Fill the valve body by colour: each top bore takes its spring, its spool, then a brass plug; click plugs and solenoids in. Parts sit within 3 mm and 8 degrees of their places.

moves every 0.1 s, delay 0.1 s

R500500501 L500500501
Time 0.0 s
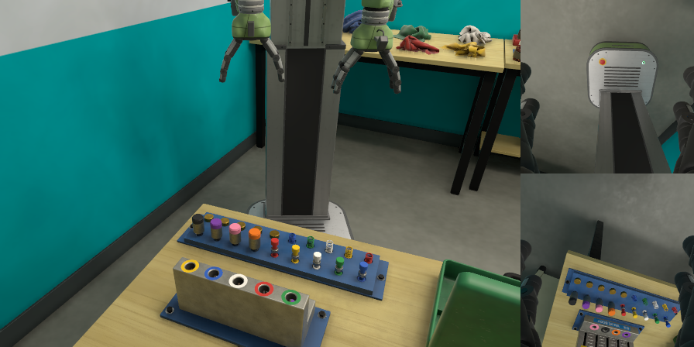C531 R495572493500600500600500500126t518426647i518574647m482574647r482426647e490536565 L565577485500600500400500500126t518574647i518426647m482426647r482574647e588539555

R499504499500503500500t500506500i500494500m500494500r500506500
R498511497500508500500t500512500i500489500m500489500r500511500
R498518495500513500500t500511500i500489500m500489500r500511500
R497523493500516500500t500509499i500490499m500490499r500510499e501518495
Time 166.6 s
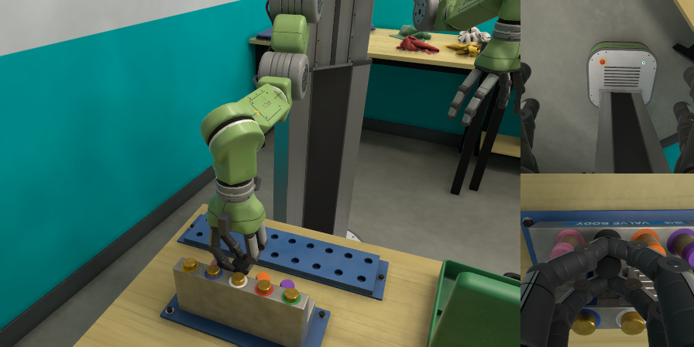C531 R490624379500600500593500464000t519496646i518506646m482505646r482495646e512561453 L619577443500600500408500462126t518574647i518426647m482426647r482574647e613539516

R500510501
R501505501
hold
hold
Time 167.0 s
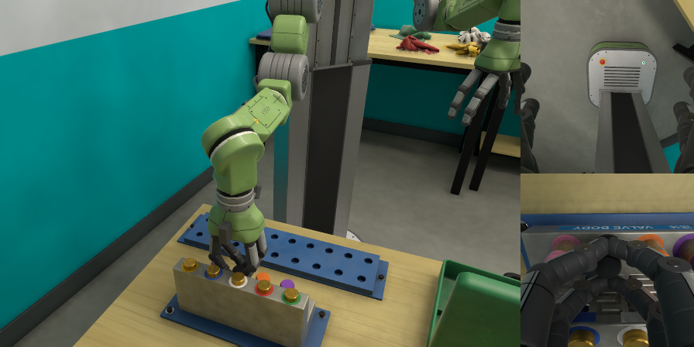C531 R490628380501600500593500464000t519496646i518506646m482505646r482495646e512561453 L619577443500600500408500462126t518574647i518426647m482426647r482574647e613539516

hold
Rt500519489i500472483m500473483r500527483
R500498501t500507495i500486492m500487492r500513492
R500497501t500494499i500503499m500504499r500496499
R500496501t499489501i500509501m500510501r500490501
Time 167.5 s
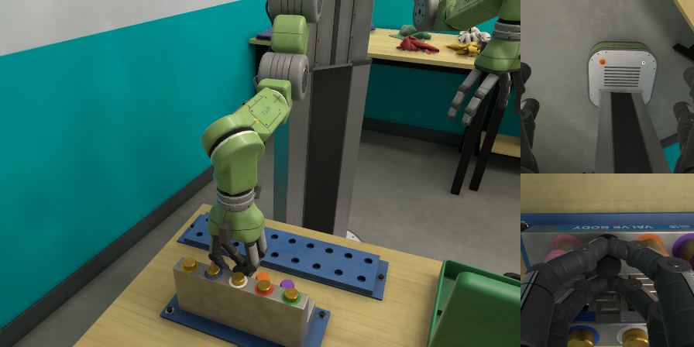C531 R490628379500600500593500464000t519495646i518506646m482505646r482495646e512561453 L619577443500600500408500462126t518574647i518426647m482426647r482574647e613539516

R500492501m500509501r500491501
R500488502
R501487502t500498500
R501490501
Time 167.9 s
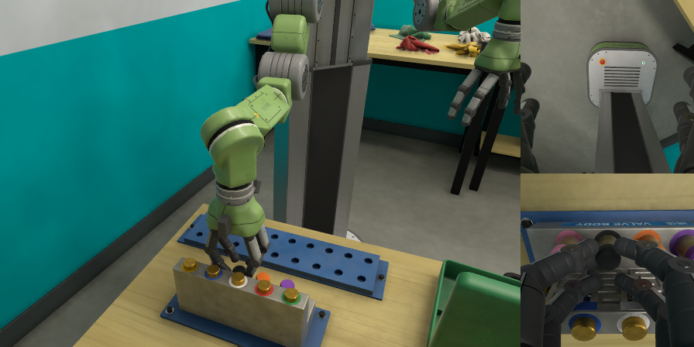C531 R489624379500600500593500464013t518485647i518514647m482514646r482486646e512561453 L619577443500600500408500462126t518574647i518426647m482426647r482574647e613539516

R500494501
hold
hold
hold
R492495509t500505500i500495500m500495500r500505500
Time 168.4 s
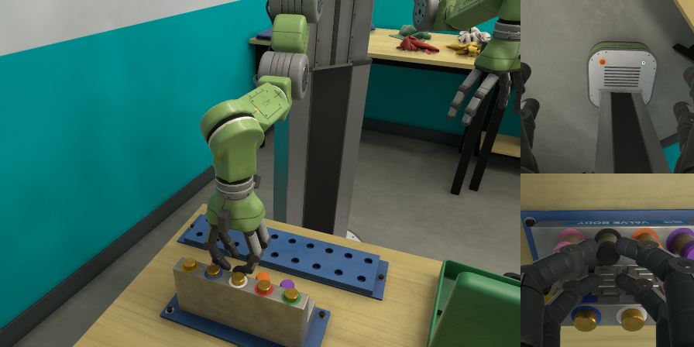C531 R489622380500600500593500464014t518485647i518515647m482515647r482485646e512561453 L619577443500600500408500462126t518574647i518426647m482426647r482574647e613539516

R483493517500501500500
R478498521t500505500i500494500m500495500r500505500
R480505520500501500500t500505500i500494500m500495500r500505500
R488507513t500505500i500494500m500495500r500505500
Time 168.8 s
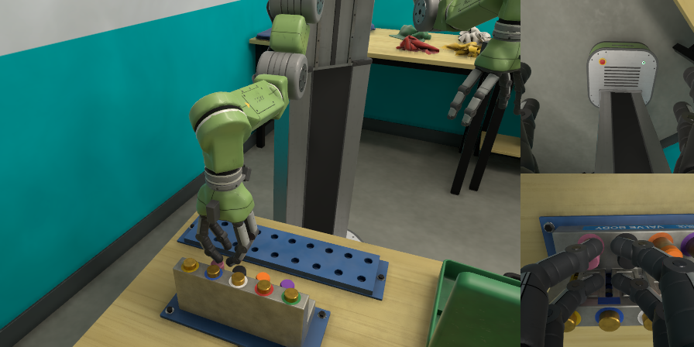C531 R484621385501600500593499463005t518490647i518510647m482511647r482489647e511562457 L619577443500600500408500462126t518574647i518426647m482426647r482574647e613539516

R496506505t500505500m500495500r500505500
R500508500t500506498i500491496m500492497r500508497
R501512500t500512494i500482491m500483492r500517492
R501515501t500505498i500492497m500494498r500506498
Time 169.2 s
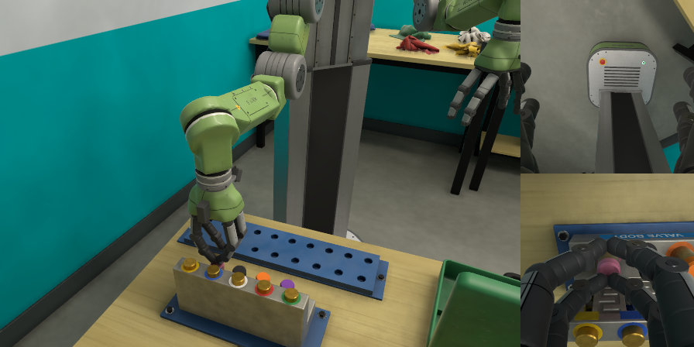C531 R480624388501600500593499462000t518494647i518506647m482506647r482494647e511562458 L619577443500600500408500462126t518574647i518426647m482426647r482574647e613539516

R501519503m500495498
R501519502t500504498i500493497m500496499r500505499
R501519502t500504498i500493497r500504499
Rm500496500
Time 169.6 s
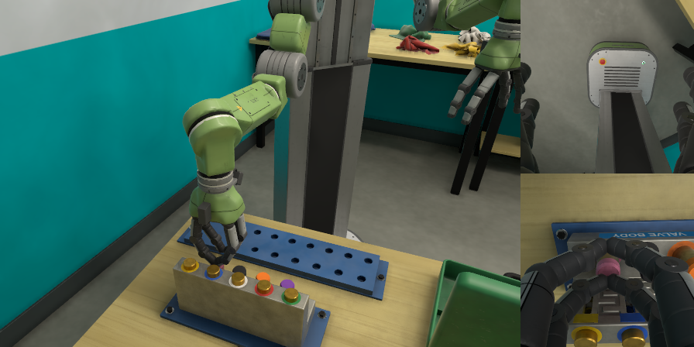C531 R480625387499600497593500462000t518494647i518506647m482506645r482494645e511562458 L620577445500600500408500462126t518574647i518426647m482426647r482574647e613539516

Rt500504498i500494497m500497500r500504500
R500516502r500504500
R500506502t500503498
R501496502m500498500r500503500
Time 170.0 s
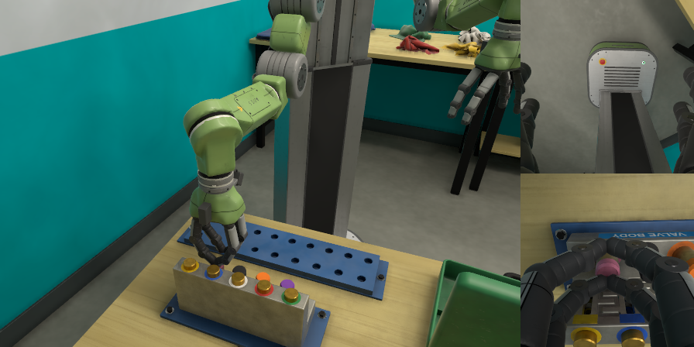C531 R480626387499600497593500462000t518494647i518506647m482505644r482494644e511563459 L619577444500600500408500462126t518574647i518426647m482426647r482574647e613539516

R507489499
R514485496i500495498
R522488493
R527496493
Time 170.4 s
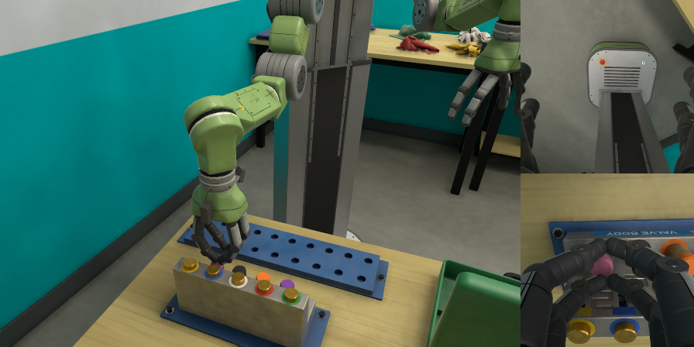C531 R483622386500600500593500463000t518493647i518506647m482506645r482493645e512562458 L619577442500600500408500462126t518574647i518426647m482426647r482574647e613539516

R521503494t500503498
R511509496
R503512498
R501513500i500496498
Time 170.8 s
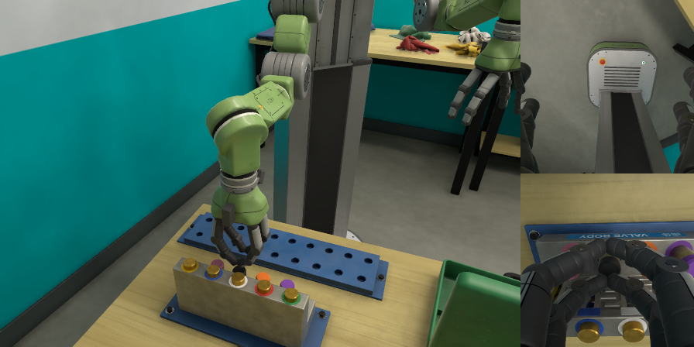C531 R491623384500600500593500462000t518493646i518506647m482506645r482493645e514562457 L619577443500600500408500462126t518574647i518426647m482426647r482574647e613539516

R500514502
R500519503
R500519503t500503499
R500518503
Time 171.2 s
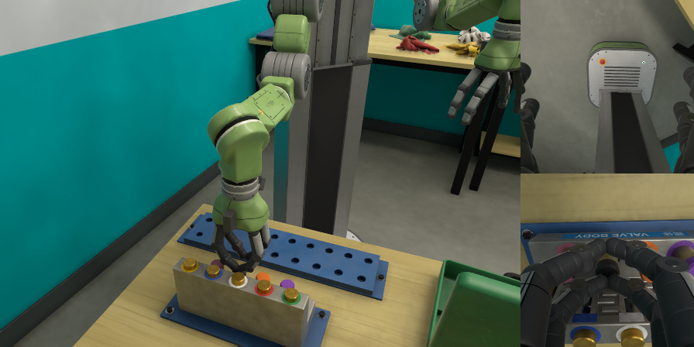C531 R491626383500600498593499462000t518493646i518506647m482506644r482493644e513562457 L619577444500600500408500462126t518574647i518426647m482426647r482574647e613539516

Rr500503501
R500517502503500499500
R500515502
R500505502
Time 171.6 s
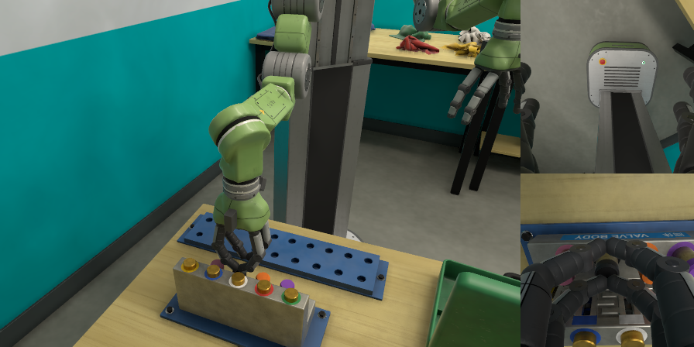C531 R491626383500600497593499462000t518493646i518506647m482506643r482493643e514563457 L619577444500600500408500462126t518574647i518426647m482426647r482574647e613539516

R500495502
R506489499t500502498
R513485496
R522489494m500497499
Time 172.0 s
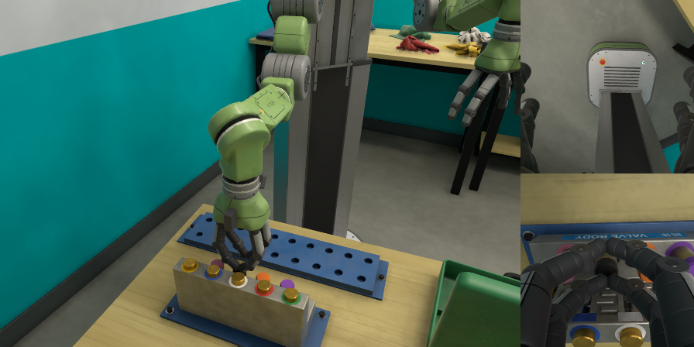C531 R492624383500600500593500462000t518493646i518506647m482507645r482493646e514563457 L619578443500600500408500462126t518574647i518426647m482426647r482574647e613539516

R526495493t500503499
R521503494
R511509496
R503512498i500497498
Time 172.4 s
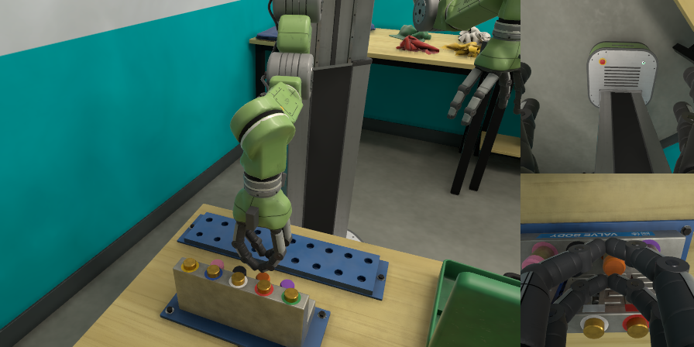C531 R500621380500600500593500462000t518492646i518505646m482507645r482493646e516562455 L619577443500600500408500462126t518574647i518426647m482426647r482574647e613539516

R500513500
R500514502
R500519503
R500519503t500502499
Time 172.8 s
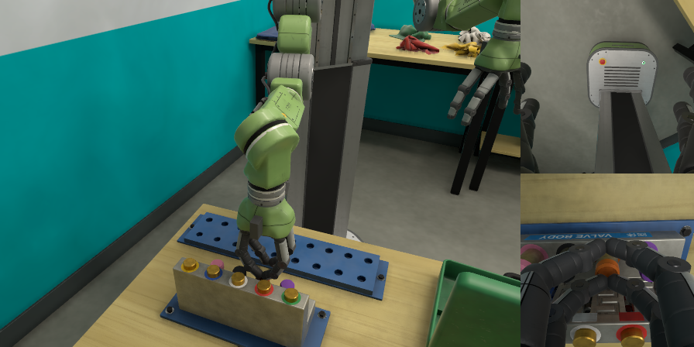C531 R502625378500600499593500462000t518493646i518506646m482507645r482493645e516562455 L619577443500600500408500462126t518574647i518426647m482426647r482574647e613539516

hold
hold
hold
R499506502
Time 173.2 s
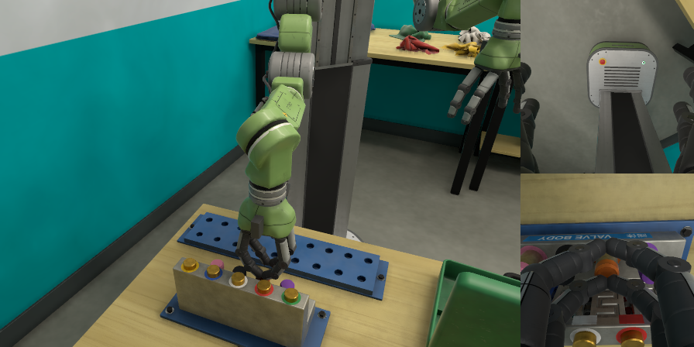C531 R502626379499600497593499462000t518493646i518506646m482506644r482493644e516562455 L619577444500600500408500462126t518574647i518426647m482426647r482574647e613539516

R500495502
R506489499
R513485496
R522488493
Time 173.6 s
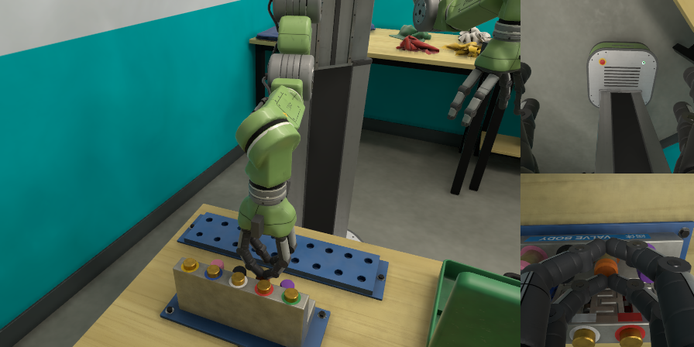C531 R503624378500600500593500462000t518493646i518506646m482507645r482493646e516562455 L619578443500600500408500462126t518574647i518426647m482426647r482574647e613539516

R526495493
R521503494
R511509497
R503512498
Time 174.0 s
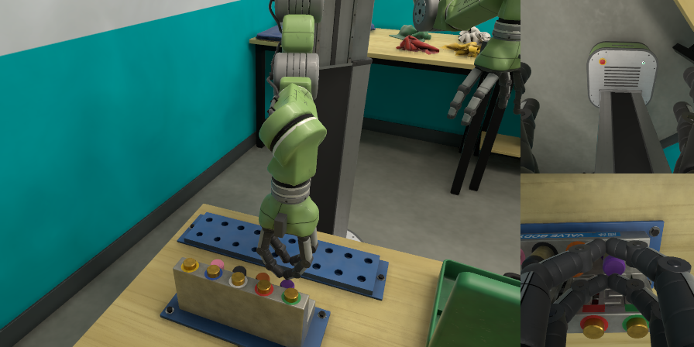C531 R512622375500600500593500462000t518493646i518506646m482507645r482493646e519561452 L619577443500600500408500462126t518574647i518426647m482426647r482574647e613539516

R500513500
R500514501
R500519503
R500519503r500503500
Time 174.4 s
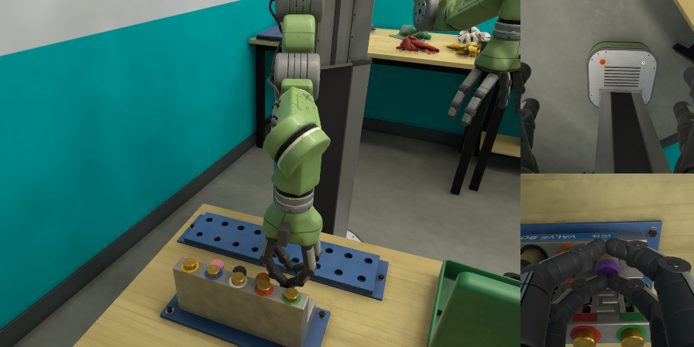C531 R513625374500600499593500462000t518493646i518506646m482507645r482494645e519561451 L619577443500600500408500462126t518574647i518426647m482426647r482574647e613539516

hold
hold
hold
R499504502i500497499m500498501r500503501
